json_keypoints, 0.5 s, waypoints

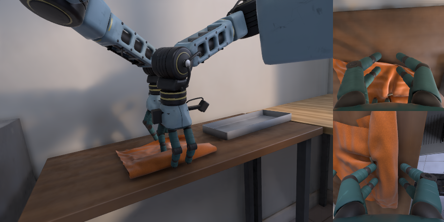R 363 96 24, 15 -2 -99, -98 16 -15, 49, tips 19 -33 131, 19 32 131, -19 32 131, -19 -33 132. L 519 47 34, 13 -2 -99, -17 -99 0, 30, tips 18 23 131, 19 -23 131, -19 -26 132, -19 26 133. Base. Camera -17 326 216, 85 -49 -18, -51 -85 -11
{"right": {"points": [345.0, 98.8, 142.7, 396.8, 90.4, 29.4, 329.8, 101.2, 18.8], "thumb": [18.7, -32.6, 130.9], "index": [18.6, 32.2, 130.9], "middle": [-18.6, 32.3, 131.0], "ring": [-18.6, -32.6, 131.5]}, "left": {"points": [503.5, 49.4, 153.4, 514.6, 22.6, 34.3, 523.2, 71.7, 34.5], "thumb": [18.5, 23.4, 131.3], "index": [18.6, -22.6, 131.4], "middle": [-18.6, -26.0, 132.3], "ring": [-18.6, 26.3, 132.7]}, "base": [0.0, 0.0, 0.000]}

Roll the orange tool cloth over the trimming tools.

{"right": {"points": [339.2, 99.2, 143.8, 401.3, 88.7, 34.2, 324.2, 101.1, 18.3], "thumb": [18.7, -37.7, 130.9], "index": [18.6, 38.2, 130.9], "middle": [-18.6, 38.3, 131.0], "ring": [-18.6, -39.4, 130.6]}, "left": {"points": [508.0, 135.6, 199.0, 515.0, 106.4, 79.1, 503.5, 165.1, 79.0], "thumb": [18.4, 27.7, 131.2], "index": [18.6, -28.4, 131.2], "middle": [-18.6, -28.6, 131.2], "ring": [-18.6, 27.9, 131.0]}, "base": [-0.2, -0.2, 0.000]}
